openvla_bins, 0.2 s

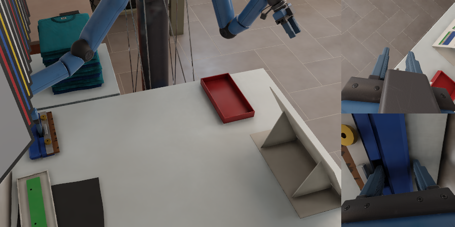R -589 91 1560, 2 75 66, -94 25 -25, 59. L 549 -358 1620, 55 82 18, -63 55 -55, 37. Camera 1186, 0 -71 -70

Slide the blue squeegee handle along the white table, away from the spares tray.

128 128 128 128 128 128 100 128 128 128 128 128 128 101
